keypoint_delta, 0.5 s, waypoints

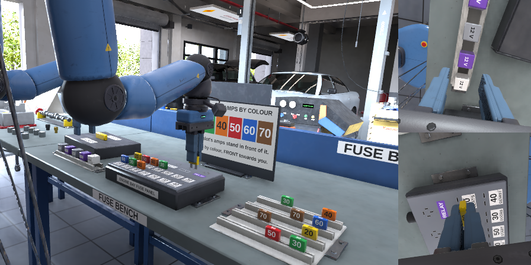R -3 198 750, 1 100 0, -65 0 -76, 8. L -382 193 1004, 0 100 0, 65 0 76, 44. Base. Camera 1176, 1 18 98, 100 -5 0

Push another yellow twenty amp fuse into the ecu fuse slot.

R398508549493500494504500506 L500500500 B500500500
